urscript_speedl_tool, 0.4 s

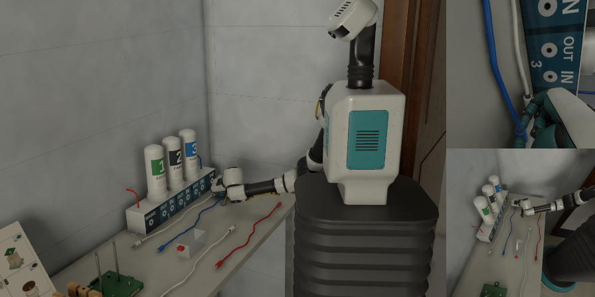R -18 824 1763, 33 72 61, -88 0 48, 2, tips 18 34 105, 20 60 107, 7 43 71, -10 40 63, -21 40 57. Base. Camera 1646, -1 33 95, 100 4 0

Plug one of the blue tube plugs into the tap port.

speedl(in_tool([0.000, 0.000, 0.000, 0.00, 0.00, 0.00]), a=5)
rq_move(255)
set_thumb([-0.001, 0.003, 0.000])
set_index([0.000, -0.004, -0.001])
set_middle([0.000, 0.000, -0.011])
set_ring([0.000, 0.000, -0.010])
set_little([0.000, 0.000, -0.006])
set_base([0.000, 0.000, 0.000])
